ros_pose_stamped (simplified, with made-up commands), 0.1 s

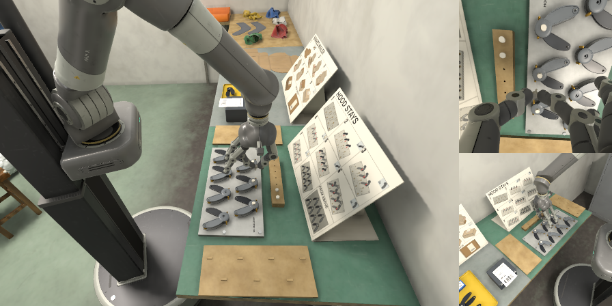R 516 -147 903, -1 0 -100, -95 32 1, 6, tips 0 -16 176, 30 100 174, 0 13 178, -30 100 174. Base. Camera 307 -674 1485, 16 71 -68, 96 -27 -6
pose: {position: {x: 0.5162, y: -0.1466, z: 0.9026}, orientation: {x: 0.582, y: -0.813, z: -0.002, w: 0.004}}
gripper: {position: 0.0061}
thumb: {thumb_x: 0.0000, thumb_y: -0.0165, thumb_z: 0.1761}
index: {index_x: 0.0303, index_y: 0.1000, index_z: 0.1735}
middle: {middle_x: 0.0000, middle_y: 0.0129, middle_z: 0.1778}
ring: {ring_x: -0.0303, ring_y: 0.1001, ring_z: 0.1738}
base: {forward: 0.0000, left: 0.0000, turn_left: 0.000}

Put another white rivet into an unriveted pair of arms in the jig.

pose: {position: {x: 0.4721, y: -0.1128, z: 0.8985}, orientation: {x: 0.582, y: -0.813, z: -0.006, w: 0.005}}
gripper: {position: 0.0000}
thumb: {thumb_x: 0.0000, thumb_y: -0.0110, thumb_z: 0.1742}
index: {index_x: 0.0303, index_y: 0.0996, index_z: 0.1737}
middle: {middle_x: 0.0000, middle_y: 0.0050, middle_z: 0.1753}
ring: {ring_x: -0.0303, ring_y: 0.1000, ring_z: 0.1738}
